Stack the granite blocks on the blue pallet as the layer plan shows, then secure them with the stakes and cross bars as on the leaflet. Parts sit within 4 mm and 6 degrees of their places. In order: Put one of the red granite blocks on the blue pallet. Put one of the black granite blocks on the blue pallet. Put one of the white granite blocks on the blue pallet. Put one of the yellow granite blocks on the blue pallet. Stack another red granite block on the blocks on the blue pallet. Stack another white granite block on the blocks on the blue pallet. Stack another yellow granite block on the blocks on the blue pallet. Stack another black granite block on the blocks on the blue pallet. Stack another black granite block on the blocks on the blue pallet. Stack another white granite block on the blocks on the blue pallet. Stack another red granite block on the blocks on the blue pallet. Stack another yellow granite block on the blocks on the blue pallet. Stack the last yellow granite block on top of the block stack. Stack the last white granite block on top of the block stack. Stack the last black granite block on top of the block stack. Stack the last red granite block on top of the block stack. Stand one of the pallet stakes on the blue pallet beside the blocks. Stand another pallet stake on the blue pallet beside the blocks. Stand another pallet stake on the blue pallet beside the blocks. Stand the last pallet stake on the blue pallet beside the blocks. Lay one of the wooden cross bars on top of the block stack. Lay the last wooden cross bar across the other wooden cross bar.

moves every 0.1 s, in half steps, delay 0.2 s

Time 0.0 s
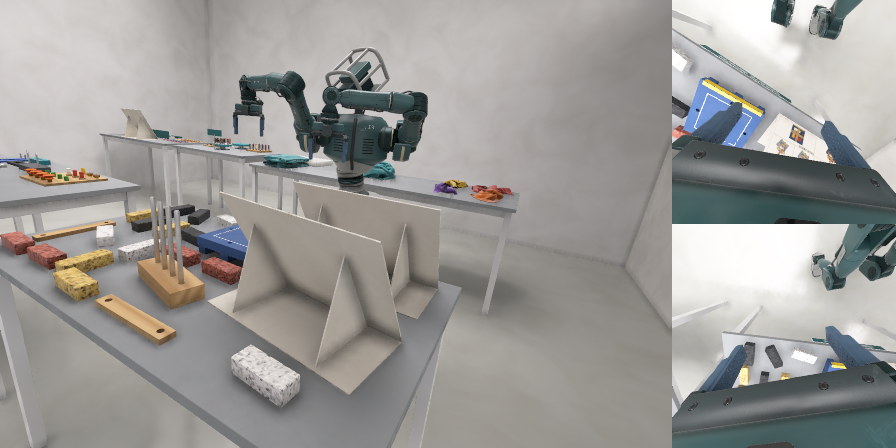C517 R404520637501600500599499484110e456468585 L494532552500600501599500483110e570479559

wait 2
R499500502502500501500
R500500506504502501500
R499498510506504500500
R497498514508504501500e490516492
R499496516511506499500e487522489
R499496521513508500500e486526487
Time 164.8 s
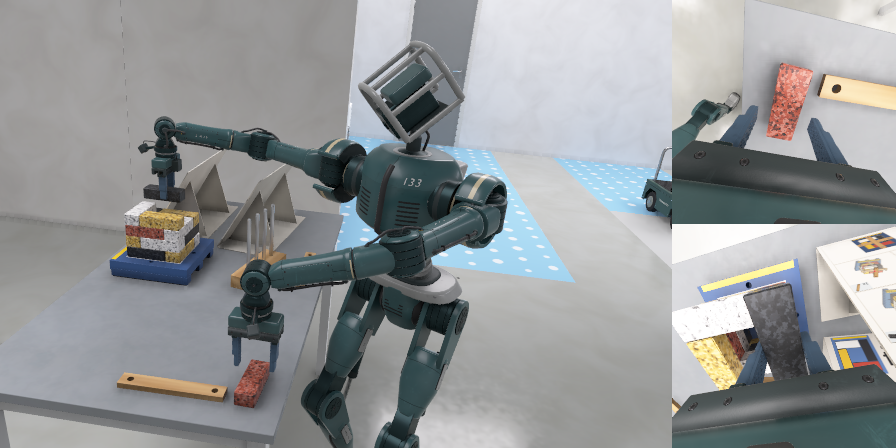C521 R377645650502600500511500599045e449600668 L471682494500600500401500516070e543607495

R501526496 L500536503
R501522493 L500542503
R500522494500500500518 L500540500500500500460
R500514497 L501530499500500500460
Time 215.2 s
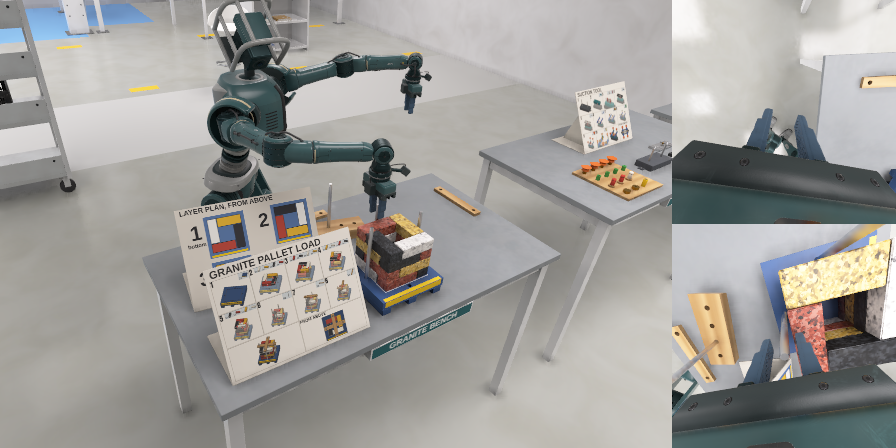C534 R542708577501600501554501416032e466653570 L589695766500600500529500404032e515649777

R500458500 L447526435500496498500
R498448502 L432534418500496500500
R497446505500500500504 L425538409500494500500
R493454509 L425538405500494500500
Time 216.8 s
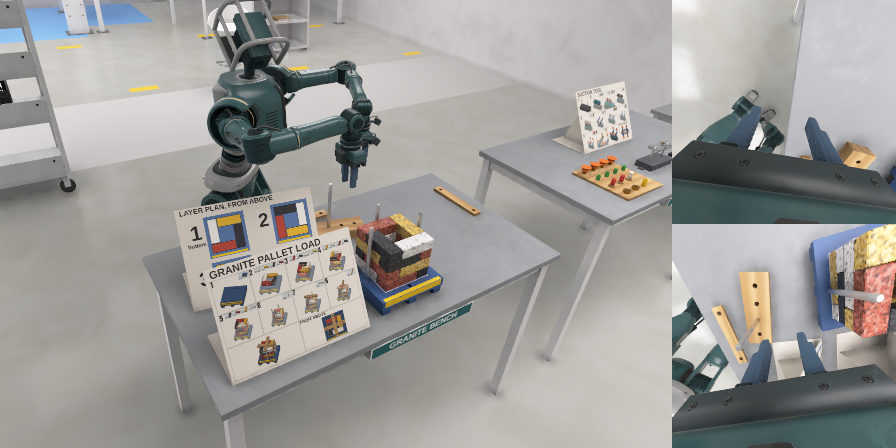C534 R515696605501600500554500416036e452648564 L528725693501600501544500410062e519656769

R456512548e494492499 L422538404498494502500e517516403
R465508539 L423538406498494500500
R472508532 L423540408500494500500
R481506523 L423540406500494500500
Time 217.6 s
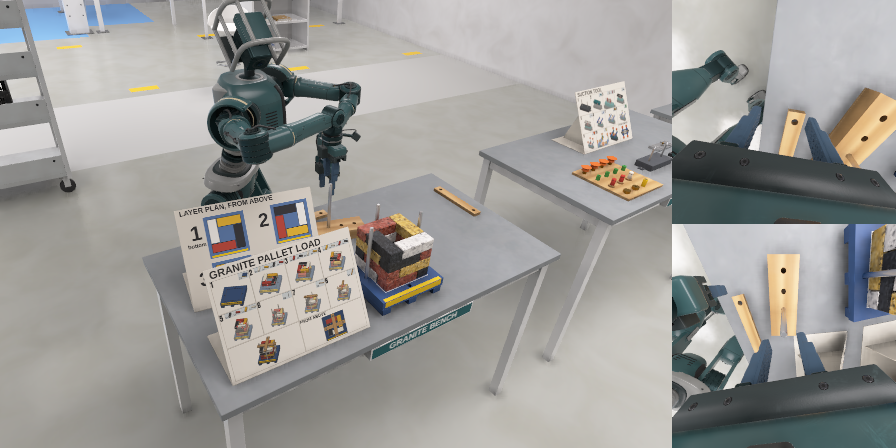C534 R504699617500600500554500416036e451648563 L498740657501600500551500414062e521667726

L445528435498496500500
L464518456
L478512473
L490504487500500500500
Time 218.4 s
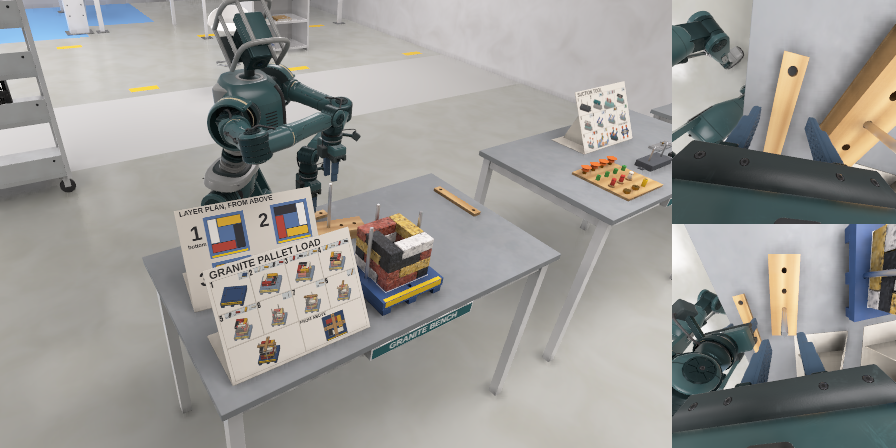C534 R504699617500600500554500416036e451648563 L485747641500600500554500416062e513673709

R502518498
R502528498
R502536500
R500540500
R500540500
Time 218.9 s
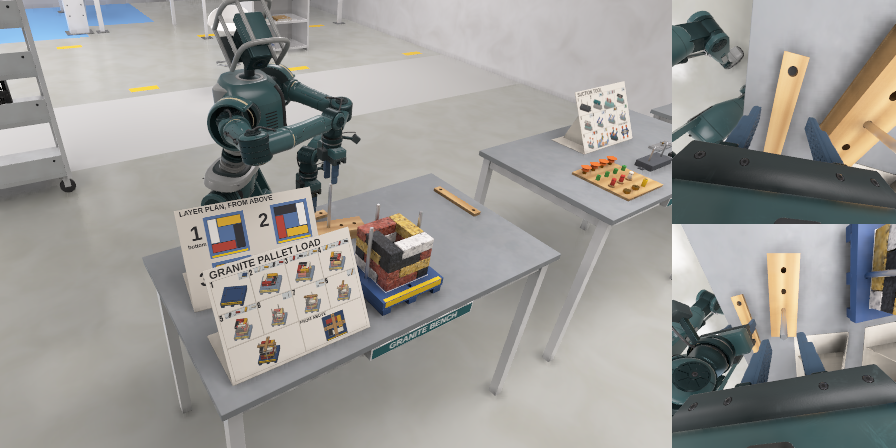C534 R505704617500600500554500416036e451650563 L485747641500600500554500416062e513673709

R500536500
R500532500500500500464
R500522500
R500516500
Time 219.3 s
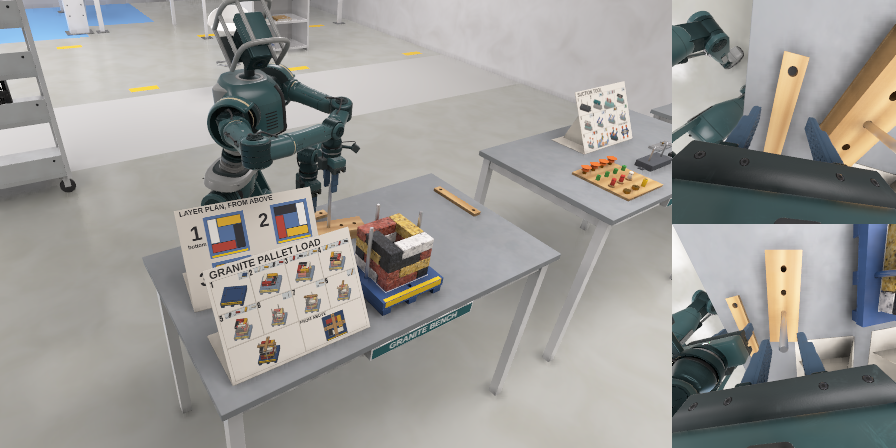C534 R504711617500600500554500416036e452653563 L485747641500600500554500416062e513673709

hold
hold
hold
hold
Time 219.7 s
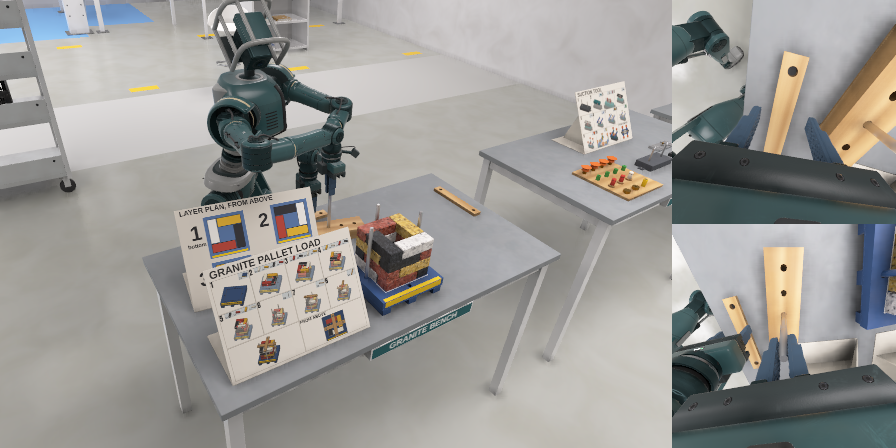C534 R504714617500600500554500416011e452654562 L485746641500600500554500416062e513673709

hold
L498502498
L495506495
L493512495
L493518495
L495528497
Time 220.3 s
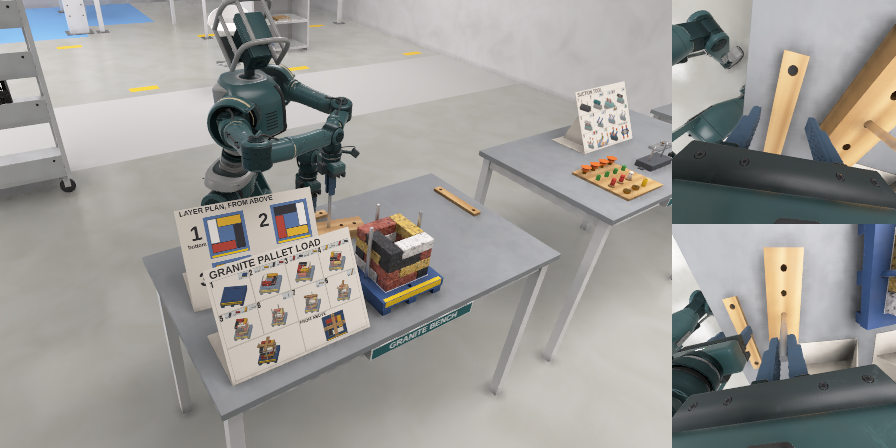C534 R504714617500600500554500416011e452654562 L484747641500600500554500416062e513674708

L498536498
L500540500
L500538500500500500460
L500530500500500500460
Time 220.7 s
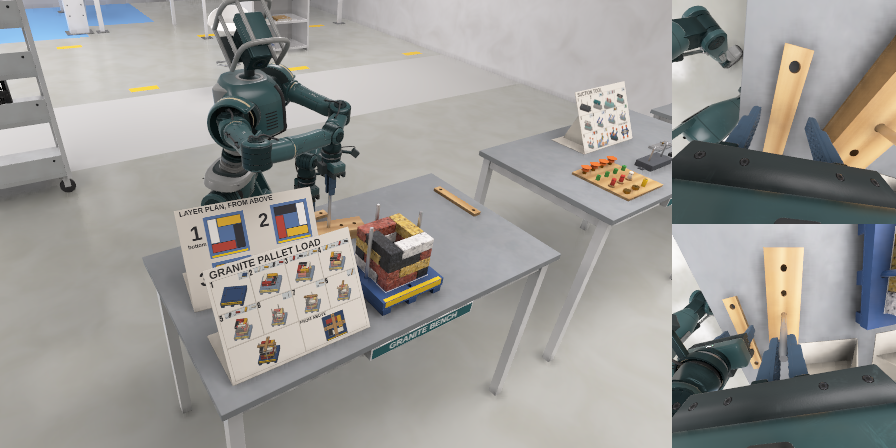C534 R504714617500600500554500416011e452654562 L483754640500600500554500416062e511678707

L500520500500500500460
L502510500498498500460
L500502502498500500460
L500500502500500500500
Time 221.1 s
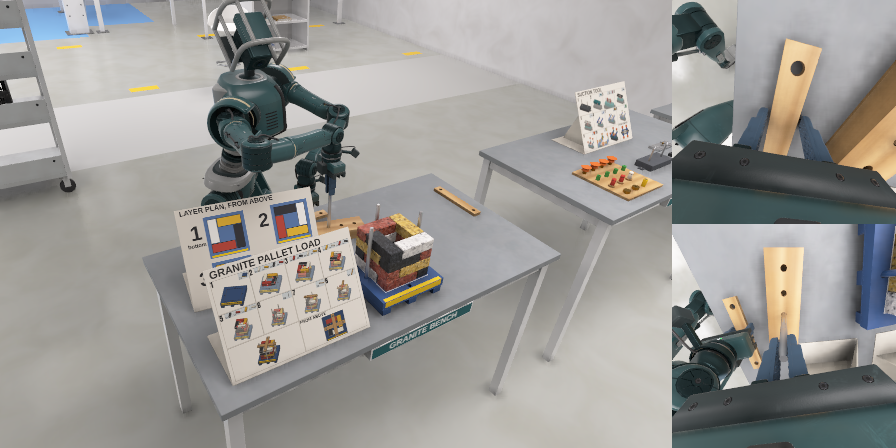C534 R504714617500600500554500416011e452654562 L483759640500600500554500416036e511680707

hold
hold
R500488500 L500502500
R500476500
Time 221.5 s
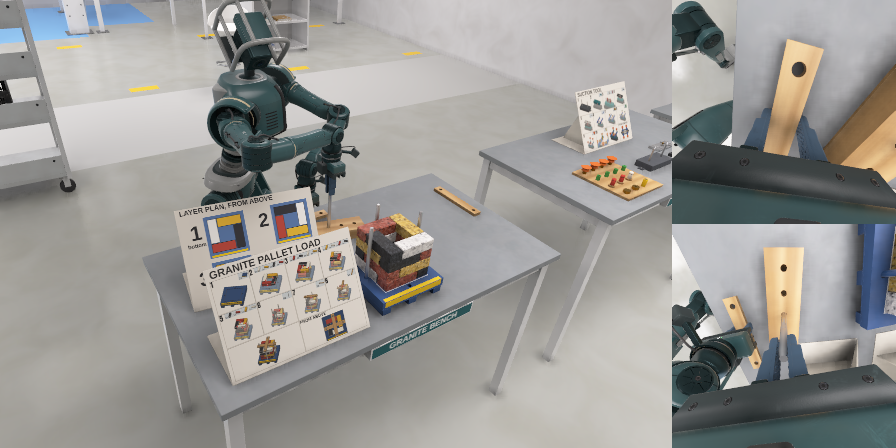C534 R504714617500600500554500416011e452654562 L483759640500600500554500416035e511680707

R500464500
R500458500 L500500500
R500452500 L500488500
R500442500e496476503 L500468500
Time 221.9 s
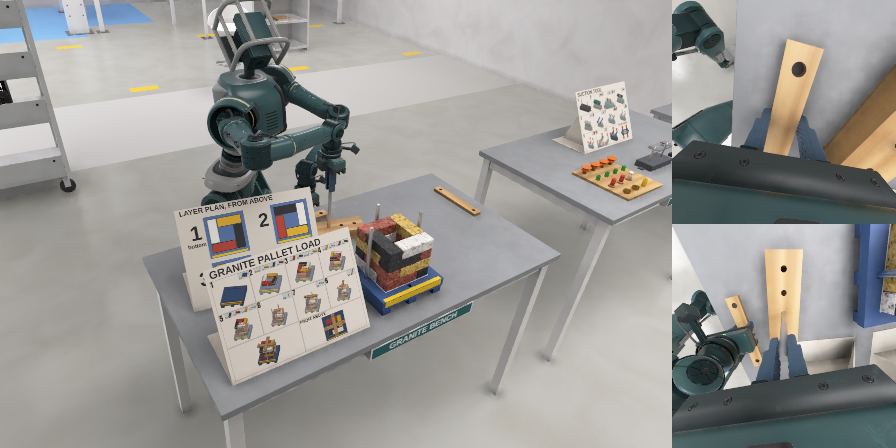C534 R504709617500600500554500416011e451651563 L483759640500600500554500416035e511680707

R498418500e497464506 L500434500e511456505
R498394500e497458508 L500402500
R500380500e502454514 L500382500
R500374500e504450518 L500374500
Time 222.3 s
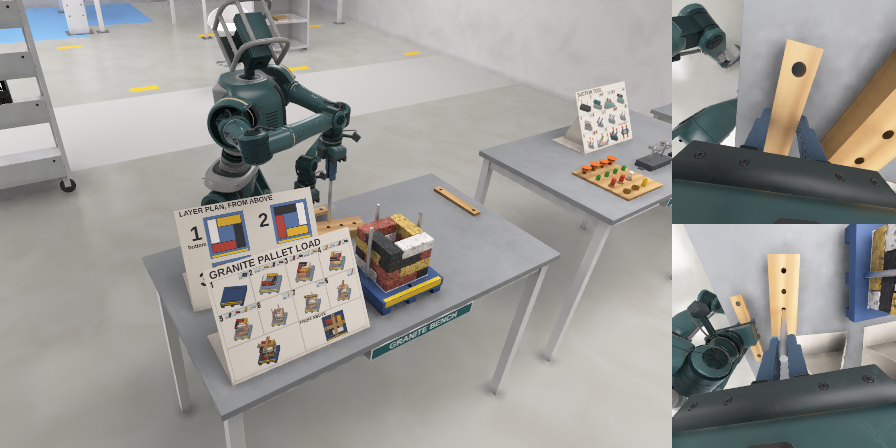C534 R504691617500600500554500416011e451645564 L483747640500600500554500416035e513672708

R498372502 L500372500
R498372502e504440526 L500372500
R498390500e494434529 L498390500
R500410500e488436528 L498408500
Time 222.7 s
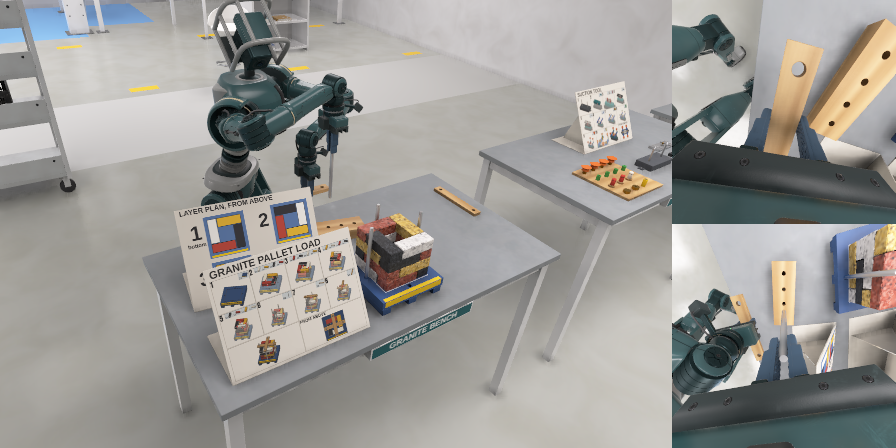C534 R504668617500600500554500416011e452634568 L483723640500600500554500416035e514659709

R500436500e489452522 L500436500
R500462500e492470515 L502460500
R500482498 L502482500
hold
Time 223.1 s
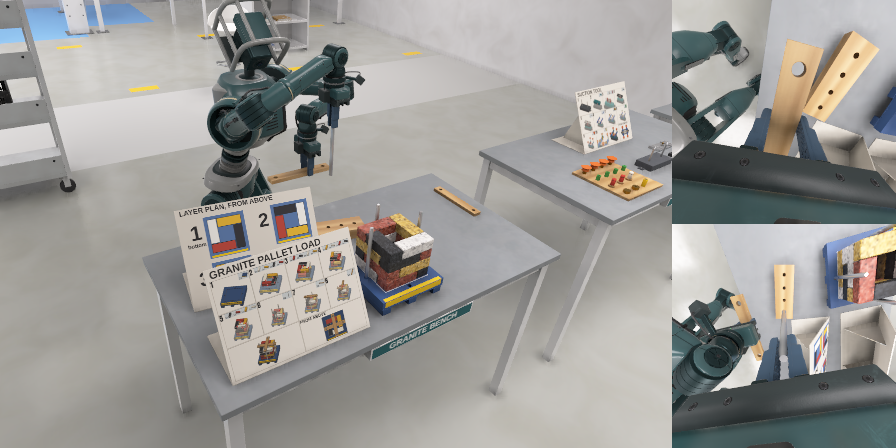C534 R504650617500600500554500416011e450623573 L483706641500600500554500416035e514651710

L500500500
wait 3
B498500501
B494499505
B487498510
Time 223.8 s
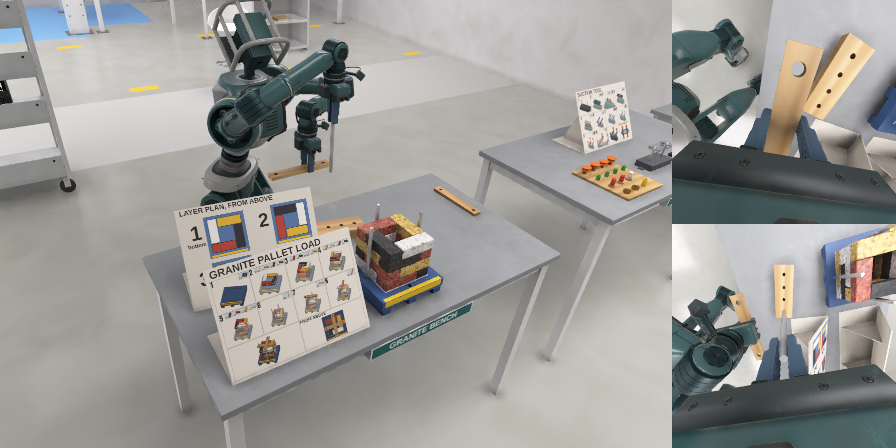C534 R504649617500600500554500416011e449623573 L483705640500600500554500416035e513651710

B480498516
B473497521
R498498502 B466496526
B460495531
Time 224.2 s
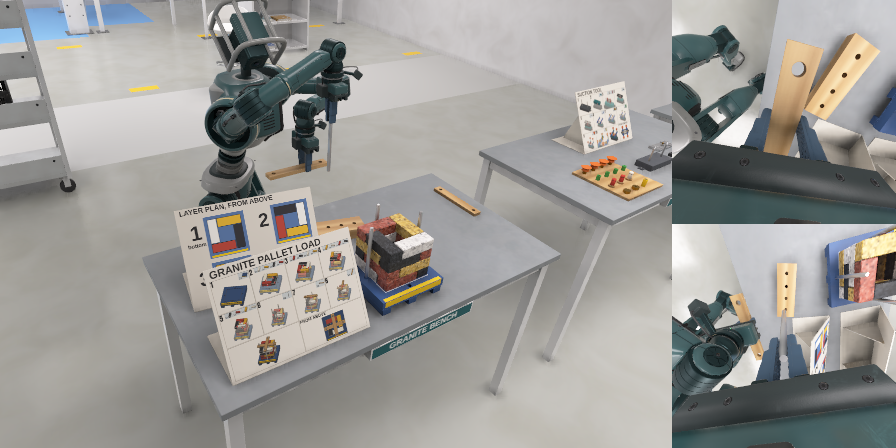C534 R501649620500600500557500418011e447623575 L479705643500600500557500418035e505651714

B454494536
B448492540
B443492544
B439491547
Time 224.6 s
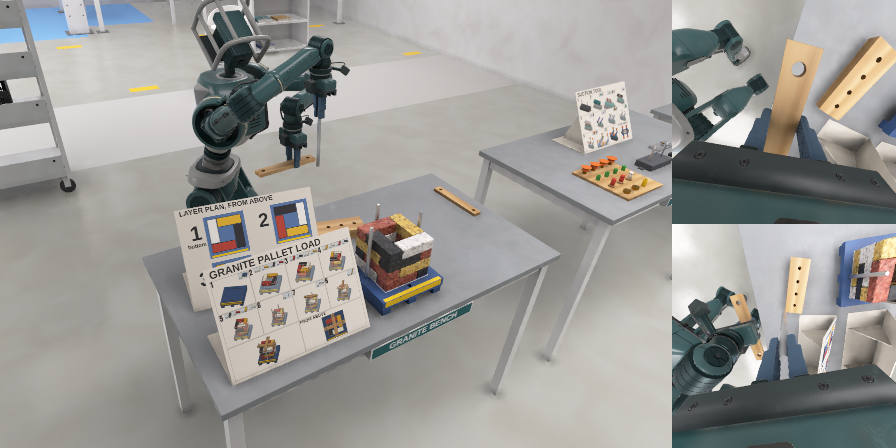C534 R490649629500600500565500424011e440623579 L466705650500600500564500423035e483651724

B435490551
B432489553
B430489555
B427489557
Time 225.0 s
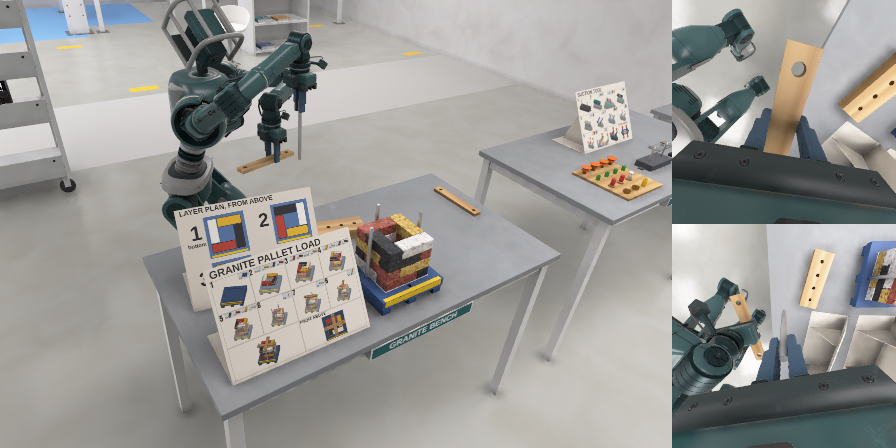C534 R469649641500600500576500435011e429623584 L442705658500600500576500435035e451651733

B426489557
R500500500 B425488558
B425488559
B426488558
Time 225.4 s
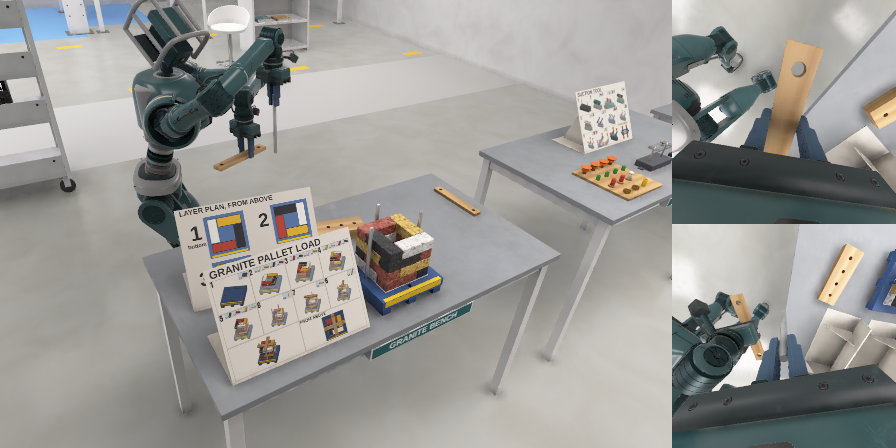C534 R445649651500600499586500448011e415623588 L416705663500600500586500448035e413651738

B428489556
B430489554
B432490553
B436490550
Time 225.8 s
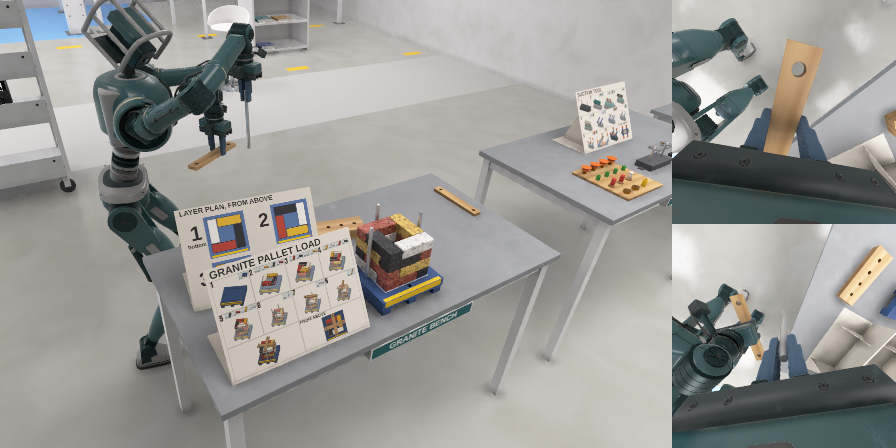C534 R421649656500600499593500463011e402623589 L390705663500600500593500463035e374651737

B439491548
B443492545
B449493540
B455494535
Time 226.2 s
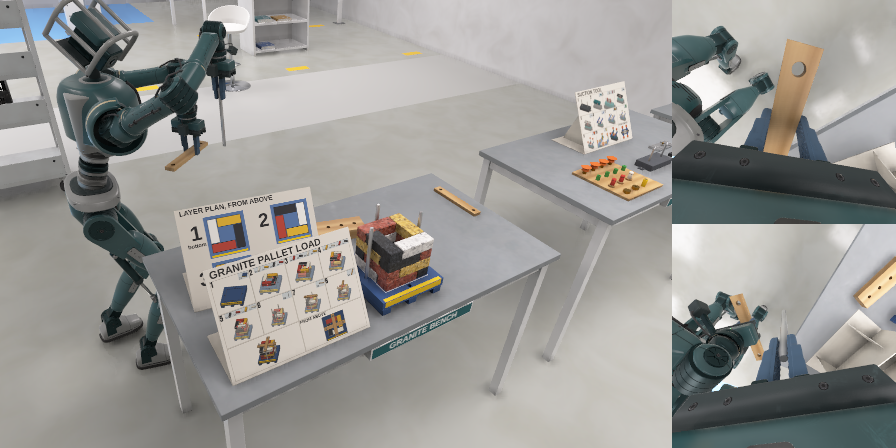C534 R402649657500600500597500475011e390623588 L371705660500600500597500475035e342651731

B461495530
B466496526
B473497521
B480497516
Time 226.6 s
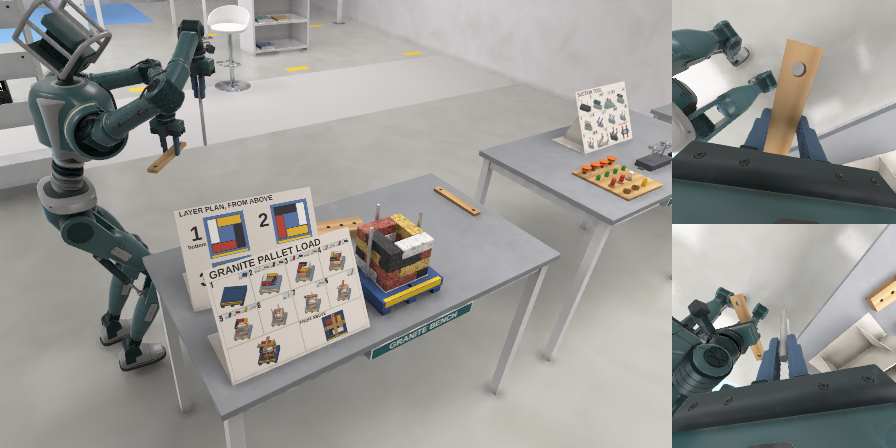C534 R387649657500600500599500485011e383623587 L355705657500600500599500485035e322651724

B487498510
B494499505
B496499504
B492497509
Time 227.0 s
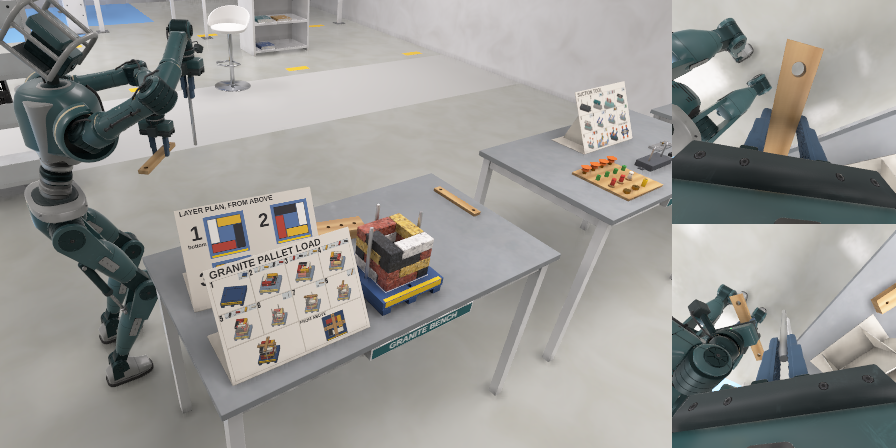C534 R381649656500600500599500489011e380623586 L349705654500600500599500489035e314651722

B484493517
B475488525
B468485532
B462482539
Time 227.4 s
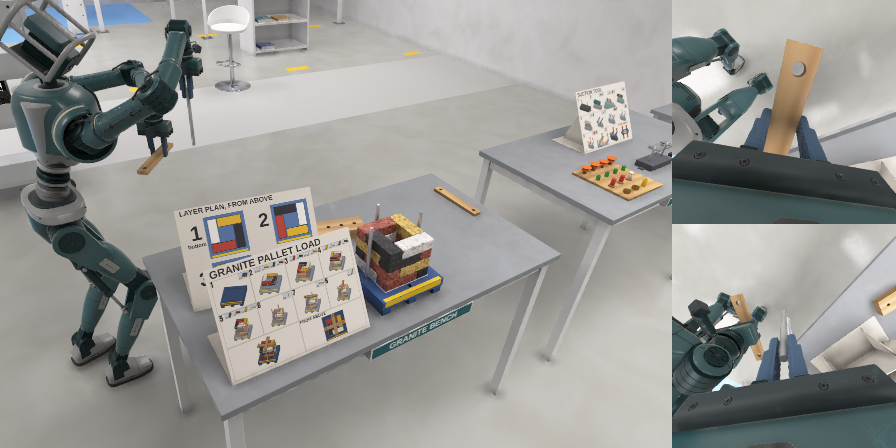C534 R377649655500600499600500494011e380623585 L346705652500600500600500493035e308651718

B456478545
B452475550
B447473556
B443471561
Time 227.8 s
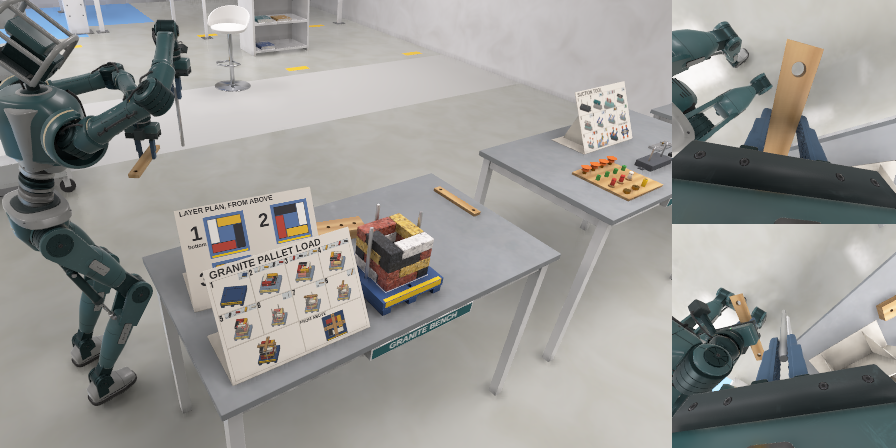C534 R368649651500600499600500504011e378623581 L337705645500600500600500504035e290651704

B440469564
B437467566
B435465569
B434465570
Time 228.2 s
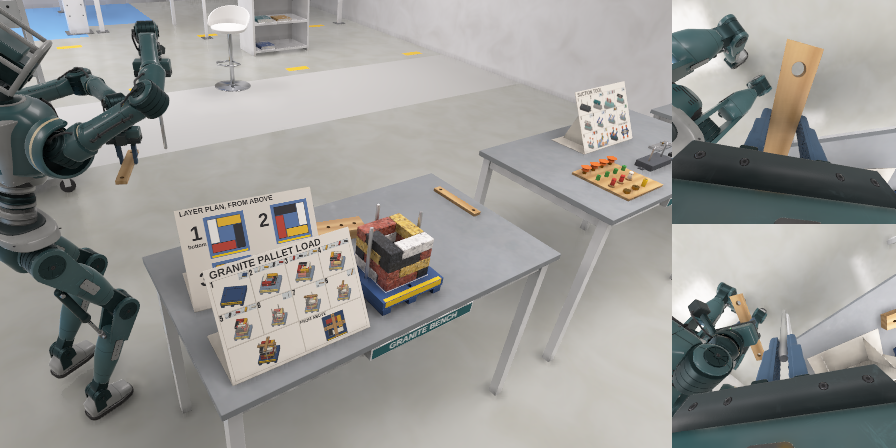C534 R352649642500600499597500524011e376623576 L323705630500600500597500524035e267651680

B434465570
B436466568
B437466568
B439468565
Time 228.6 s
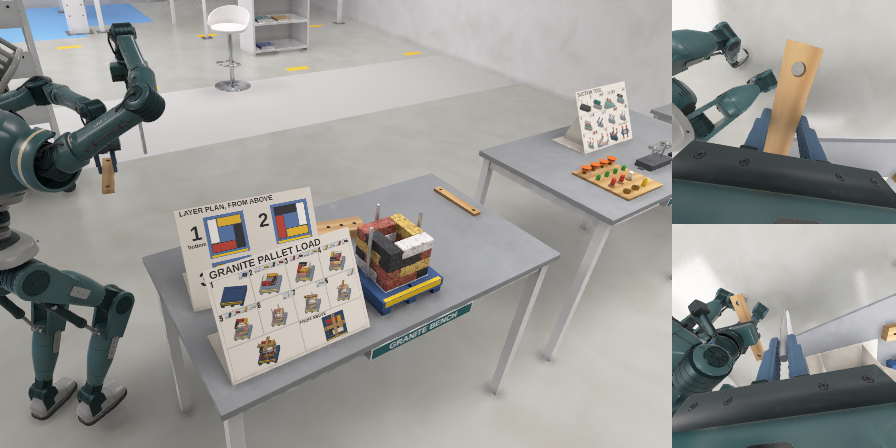C534 R341649631500600500591500541011e376623570 L314705614500600500591500541035e248651650

B442470561
B446473557
B452475551
B457479545
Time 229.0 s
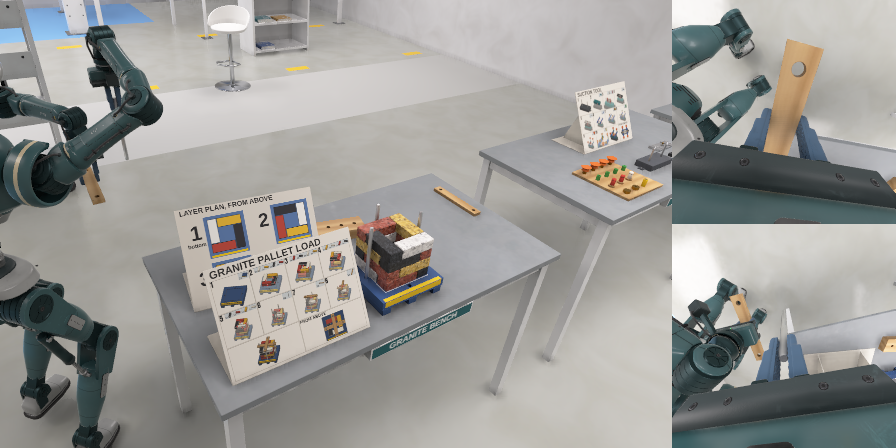C534 R331649618500600500582500557011e376623564 L308705596500600500582500557035e236651620

B462481540
B468485533
B476488525
B483492518
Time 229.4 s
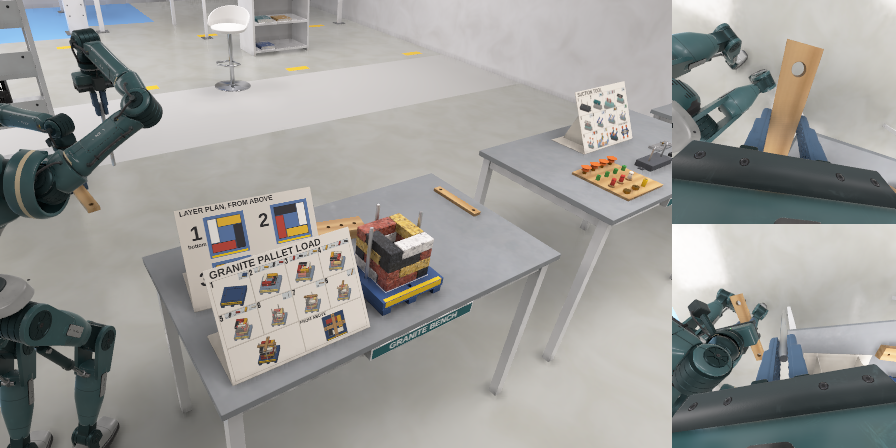C534 R325649607500600500573500568011e377623561 L305705582500600500574500568035e232651600

B491496510
B496498504
B495498502
B488495503
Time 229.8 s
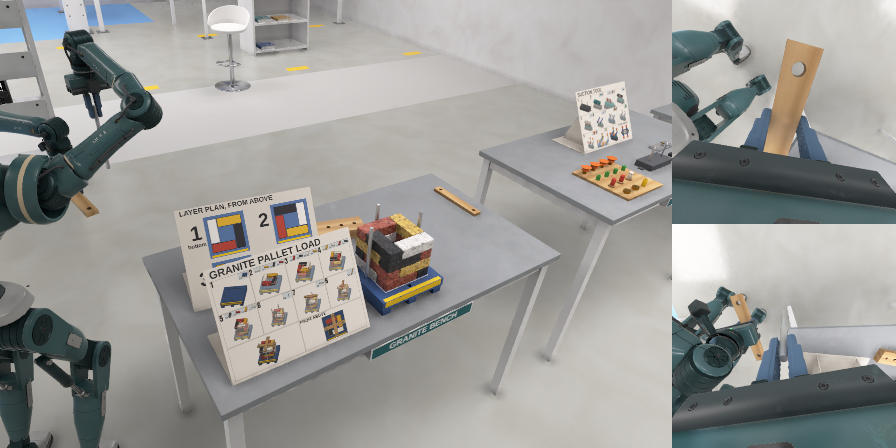C534 R324649604500600500571500571011e378623560 L305705578500600500571500570035e231651594

B480492505
B473488508
B467485510
B462483512
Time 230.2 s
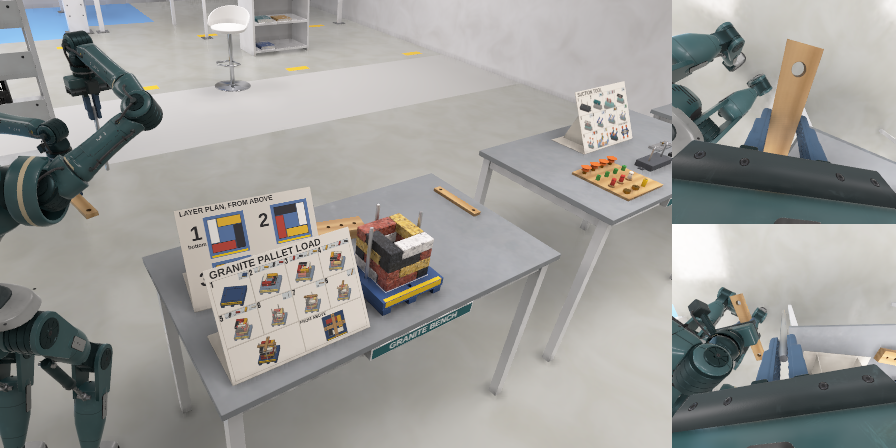C534 R325649598500600500570500572011e380623554 L307705572500600500570500571035e233651586

B456481513
B451478515
B446476516
B441474518
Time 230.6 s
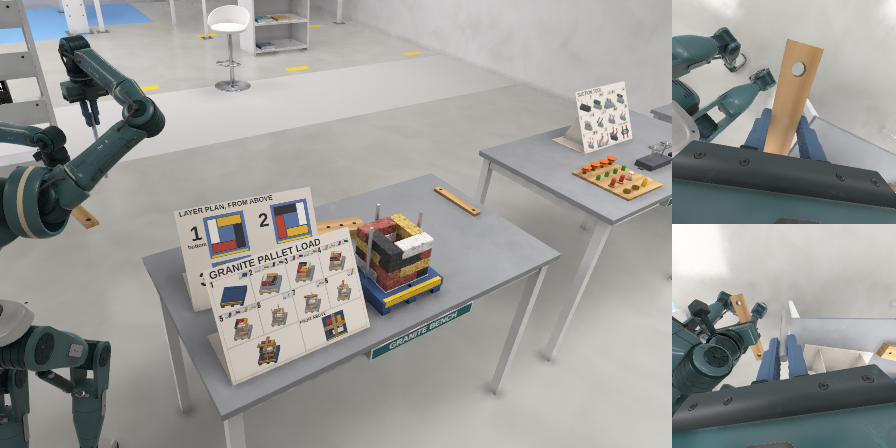C534 R329649585500600500568500574011e386623541 L311705558500600500568500573035e238651567

B439473518
B436471520
B434470520
B432469521
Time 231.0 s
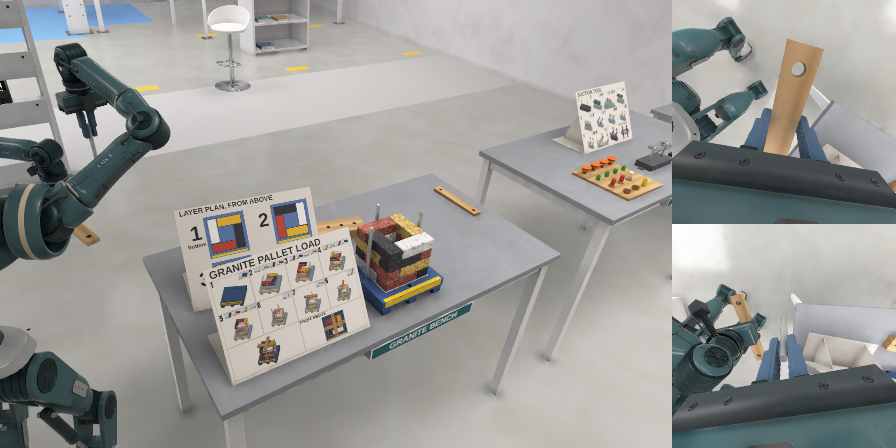C534 R336649563500600500564500577011e396623522 L320705536500600500564500577035e246651540

B431469521
B431469521
B433470520
B434470520
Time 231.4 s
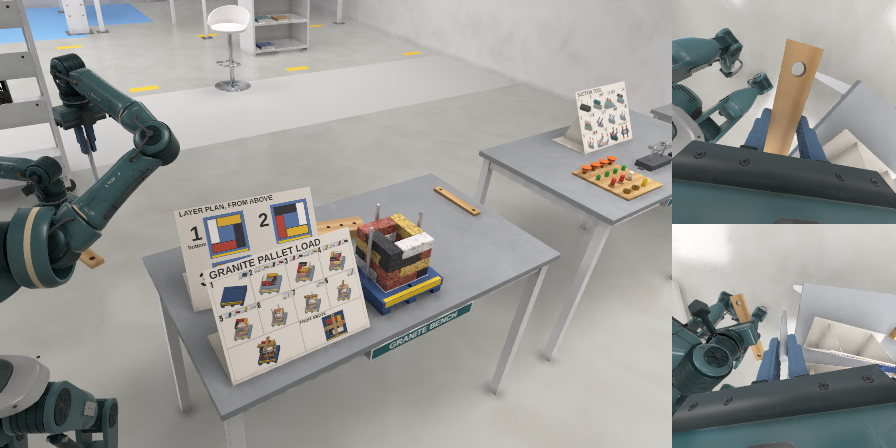C534 R346649539500600500559500581011e408623501 L331705511500600500559500581035e257651510

B435471520
B438472519
B442474517
B446476516
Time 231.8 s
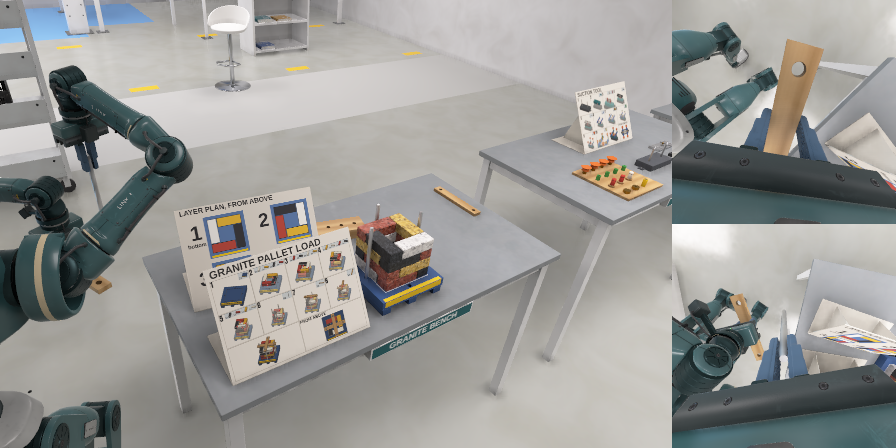C534 R357649516500600500554500584011e420623482 L344705487500600500554500584035e270651483

B451478515
B455480514
B460482512
B467485510
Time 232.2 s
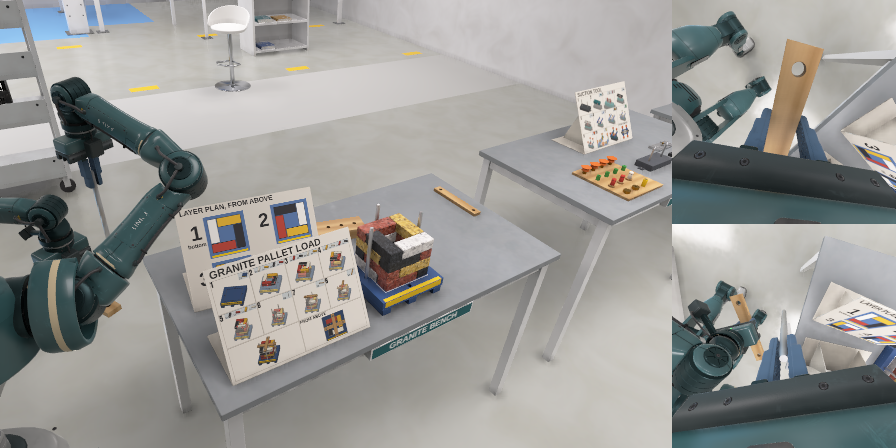C534 R367649496500600500550500587011e431623468 L356705467500600500550500587035e280651462

B473488508
B479491507
B486494504
B493497502
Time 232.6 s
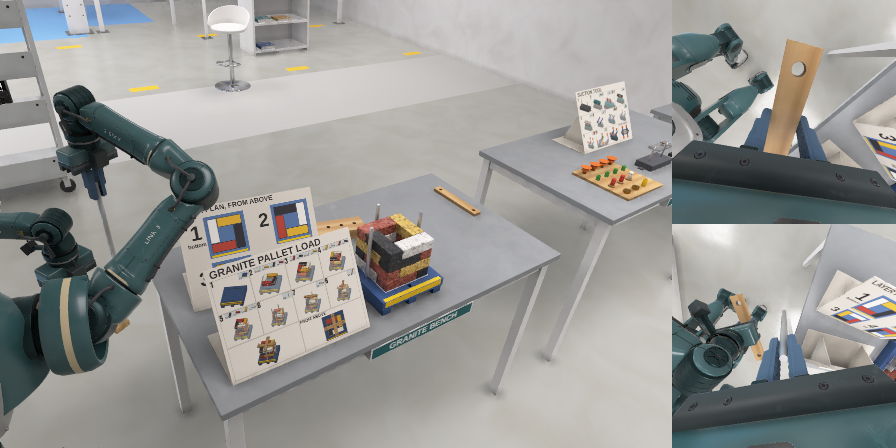C534 R373649487500600500547500588011e437623460 L362705457500600500548500588035e287651450

B497499502
B495498506
B490495512
B484492518
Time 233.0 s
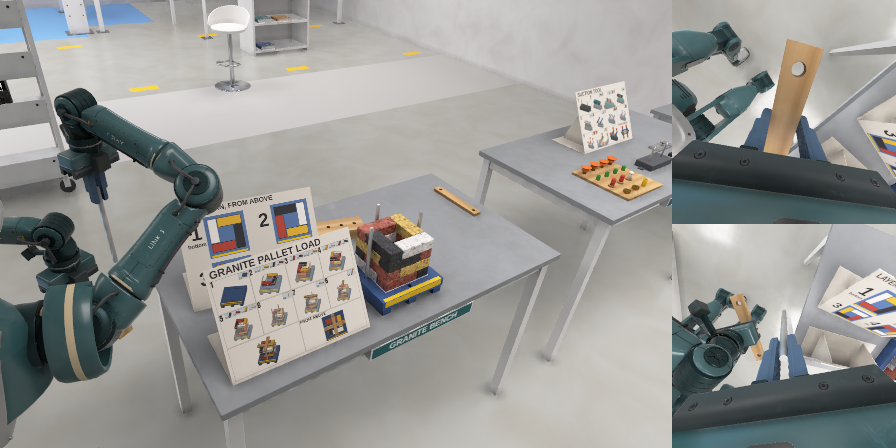C534 R373649486500600500547500588011e438623459 L363705456500600500547500588035e288651447

B479490523
B474488529
B470485535
B466482540
